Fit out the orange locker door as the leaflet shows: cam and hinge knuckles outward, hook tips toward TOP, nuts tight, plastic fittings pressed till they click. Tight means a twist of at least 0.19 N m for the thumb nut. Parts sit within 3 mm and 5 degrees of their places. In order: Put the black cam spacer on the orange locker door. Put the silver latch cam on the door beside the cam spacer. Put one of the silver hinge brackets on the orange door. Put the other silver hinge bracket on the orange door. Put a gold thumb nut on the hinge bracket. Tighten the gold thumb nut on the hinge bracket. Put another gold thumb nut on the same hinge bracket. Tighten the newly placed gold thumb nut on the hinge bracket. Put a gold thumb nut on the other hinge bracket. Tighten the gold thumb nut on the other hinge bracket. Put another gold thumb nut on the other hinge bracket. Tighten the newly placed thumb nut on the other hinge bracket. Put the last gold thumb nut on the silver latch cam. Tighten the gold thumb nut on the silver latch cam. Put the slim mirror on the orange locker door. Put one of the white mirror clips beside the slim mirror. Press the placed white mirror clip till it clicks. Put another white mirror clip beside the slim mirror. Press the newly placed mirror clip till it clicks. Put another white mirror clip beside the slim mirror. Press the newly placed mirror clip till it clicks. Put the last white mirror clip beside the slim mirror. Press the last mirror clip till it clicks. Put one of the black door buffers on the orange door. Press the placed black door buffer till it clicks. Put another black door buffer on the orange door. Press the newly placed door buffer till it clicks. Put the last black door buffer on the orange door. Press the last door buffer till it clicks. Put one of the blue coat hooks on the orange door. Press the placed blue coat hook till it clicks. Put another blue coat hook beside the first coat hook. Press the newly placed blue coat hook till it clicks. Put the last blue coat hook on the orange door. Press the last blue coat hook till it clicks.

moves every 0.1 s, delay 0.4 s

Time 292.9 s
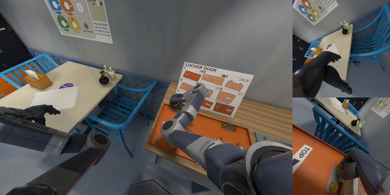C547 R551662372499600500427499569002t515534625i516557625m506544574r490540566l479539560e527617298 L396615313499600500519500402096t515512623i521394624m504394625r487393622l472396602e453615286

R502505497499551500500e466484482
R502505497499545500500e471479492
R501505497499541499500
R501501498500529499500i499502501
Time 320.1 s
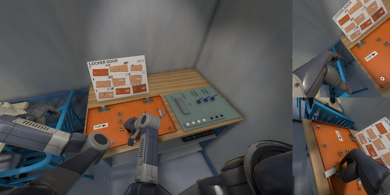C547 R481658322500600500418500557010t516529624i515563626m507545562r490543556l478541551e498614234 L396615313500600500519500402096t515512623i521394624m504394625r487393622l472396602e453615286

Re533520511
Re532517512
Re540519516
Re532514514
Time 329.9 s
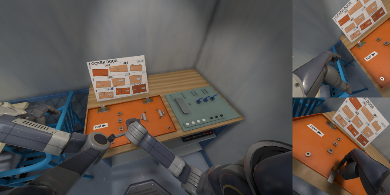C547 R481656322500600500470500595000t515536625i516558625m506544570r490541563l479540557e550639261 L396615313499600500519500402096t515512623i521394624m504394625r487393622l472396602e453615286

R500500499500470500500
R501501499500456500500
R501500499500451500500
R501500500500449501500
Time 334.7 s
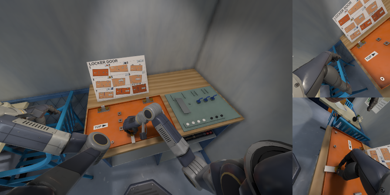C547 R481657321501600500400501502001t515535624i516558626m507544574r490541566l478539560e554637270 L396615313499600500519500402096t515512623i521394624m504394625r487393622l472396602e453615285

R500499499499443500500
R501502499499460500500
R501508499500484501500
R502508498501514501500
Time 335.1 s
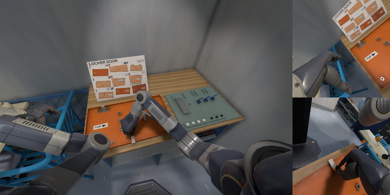C547 R481657321500600500445500417001t515535624i516558626m507544574r490541566l478539560e547623297 L396615313499600500519500402096t515512623i521394624m504394625r487393622l472396602e453615285

R502506499501542500500e525524477
R502506500500556499500t501501500i500501500
R502506500499559499500
R502506500499560500500t502501500
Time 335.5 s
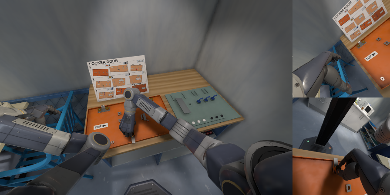C547 R481658321500600500475500403001t515535624i516558626m507544574r490541566l478539560e542617303 L396615313500600500519500402096t515512623i521394624m504394625r487393622l472396602e454615285

R502505500500561500500t503501500i500501500
R502505499500560499500
R502505499500560499500
R502505499500558500500t503500500
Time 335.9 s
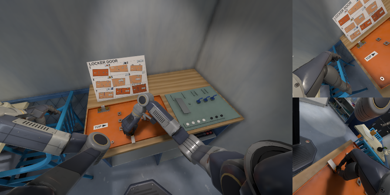C547 R481658322500600500408499461001t513535624i516558625m507544574r490541566l478539560e554632283 L396615313499600500519500402096t515512623i521394624m504394625r487393622l472396602e453615286

R502505499500555500500
R502505498500552500500t504500500
R502505498500551500500
R502505498499551500500
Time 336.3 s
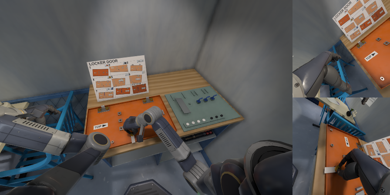C547 R481658322500600500407500538000t514536624i516559625m507544574r490541566l478539560e554638266 L396615314499600500519500402096t515512623i521394624m504394625r487393622l472396602e453615286

R502505498499552500500t502499501i500499500
R502505498500552500500t501499501
R502504498500536500500
R501504498500515500500
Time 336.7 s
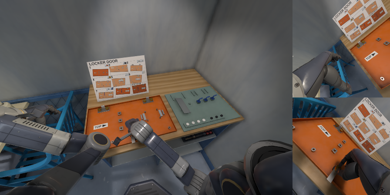C547 R481658322500600500469500595000t516537624i516559625m507544574r490541566l478539560e552639261 L396615314499600500519500402096t515512623i521394624m504394625r487393622l472396602e453615286

Rt500498501i499498500
R502504498499501500500
Ri500498500
R502505498499499500500
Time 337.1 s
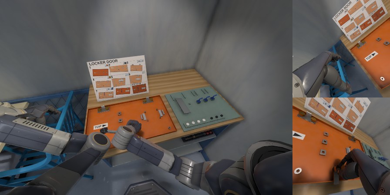C547 R481658322500600501520499598000t516537624i516559625m507544574r490541566l478539560e545637270 L396615314499600500519500402096t515512623i521394624m504394625r487393622l472396602e453615286

R502501498499481500500t500497500
R501497498499459500500t499497500
R501496499500449501500
R501496499500449501500t499500500
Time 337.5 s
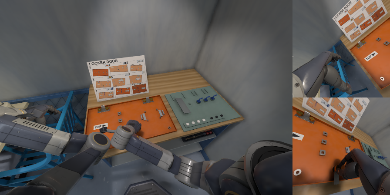C547 R481658322500600501520499598000t516536625i516558626m507544574r490541566l478539560e545636270 L396615314499600500519500402096t515512623i521394624m504394625r487393622l472396602e453615286

R501497499501449501500t499501500i500498499
R501498501501449501500t500502500i500500499
R500498501500449501500i500501500
R500499500500446501500e505493536
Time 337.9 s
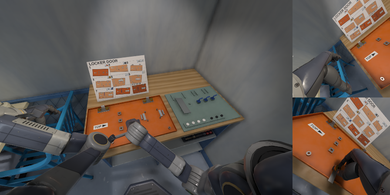C547 R481657321501600499452501587002t515534625i516557626m507544574r490541566l478539560e552639260 L396615313499600500519500402096t515512623i521394624m504394625r487393622l472396602e453615286

R501499500500443501500
R502499500500442501500
R501499499500442501500
R500499498500441500500
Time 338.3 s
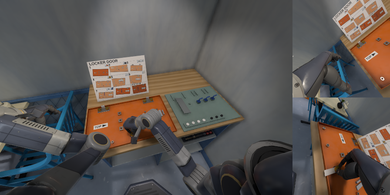C547 R481657322501600500407501536000t515535625i516557625m507544574r490541566l478539560e553638263 L396615314499600500519500402096t515512623i521394624m504394625r487393622l472396602e453615286

R500499498500441500500
R500499499500442500500
R501500499500448500500
R501505499500469500500
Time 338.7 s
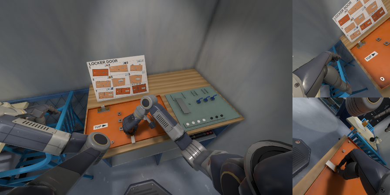C547 R481657321500600500413500451000t515536625i516558626m507544574r490541566l478539560e554631284 L396615313499600500519500402096t515512623i521394624m504394625r487393622l472396602e453615285

R501509498500496500500
R502507498500526500500
R502506499500549500500t500500499
R501506500500558500500
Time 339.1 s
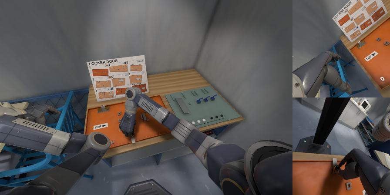C547 R481657321500600500475500403000t515536625i516558626m507544574r490541566l478539560e545617302 L396615313499600500519500402096t515512623i521394624m504394625r487393622l472396602e453615285

R501506500500560500500i500502500
R502506500500561500500t502501500
R502505500500560499500i499503501
R502505500499560499500
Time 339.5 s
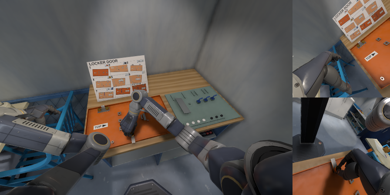C547 R481658321500600500427500431000t514535624i516557625m507544574r490541566l478539560e551626293 L396615313499600500519500402096t515512623i521394624m504394625r487393622l472396602e453615286

R502505499499560500500
R503505499500557500500t502500500
R503505499500553500500
R502505499500551499500t502500501
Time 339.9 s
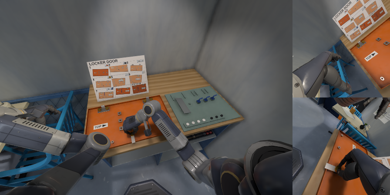C547 R481658322500600500401500514000t514536624i516557625m507544574r490541566l478539560e554637269 L396615314499600500519500402096t515512623i521394624m504394625r487393622l472396602e453615286

R502505499499551499500
R503506499499551500500
R503506499500553500500t501499500
R502505498500548500500t500499500e479492532
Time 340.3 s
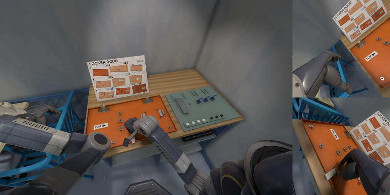C547 R481658322500600500434500576000t515536624i516558625m507544574r490541566l478539560e554639258 L396615314499600500519500402096t515512623i521394624m504394625r487393622l472396602e453615286

R502505498500528500500
Rt500498500
Rt500498500
hold
